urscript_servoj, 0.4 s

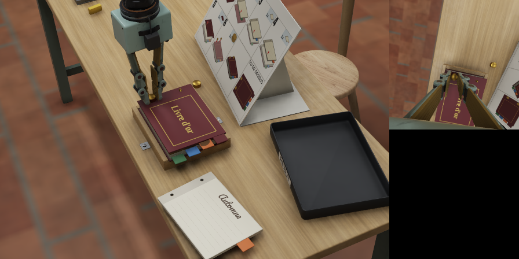R joints 29 55 72 0 53 -123, 873 -464 87, 0 0 -100, -100 -7 0, 21. Torso joints 167. Camera 1245 753 1130, -27 -68 -68, -91 41 -5
servoj([0.5027, 0.9607, 1.2497, -0.0010, 0.9331, -2.1478])
rq_move(224)
set_torso([0.167])

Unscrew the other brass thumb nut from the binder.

servoj([0.5024, 0.9602, 1.2508, -0.0023, 0.9316, -2.8009])
rq_move(241)
